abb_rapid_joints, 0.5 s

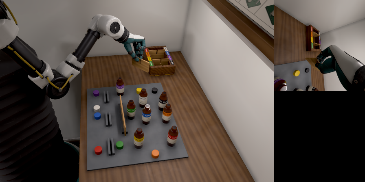R joints 17 5 112 -6 -86 -24, 503 -308 165, 11 -41 -90, 97 25 1, 0, tips 15 38 123, 23 52 125, 6 50 125, -10 42 56, -22 42 51. Torso joints 447. Base. Camera -123 -888 735, 54 50 -67, 70 -71 3
MoveAbsJ [16.6,5.1,112.1,-6.1,-85.7,-24.2], vmax, fine, tool0;
g_MoveTo 0.0;
Set_thumb [15.5,38.1,123.2];
Set_index [23.2,51.6,124.5];
Set_middle [6.2,50.4,125.1];
Set_ring [-10.3,41.9,56.4];
Set_little [-21.7,41.8,50.8];
Set_torso [446.5];
Set_base [0.0,0.0,0.0];

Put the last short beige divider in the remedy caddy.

MoveAbsJ [34.7,5.9,85.4,12.2,-75.8,-43.8], vmax, fine, tool0;
Set_thumb [24.3,86.8,87.5];
Set_index [17.3,27.0,109.8];
Set_middle [3.4,23.2,105.3];
Set_ring [-10.3,42.9,55.3];
Set_little [-21.0,40.9,51.5];
Set_base [0.0,0.2,0.0];
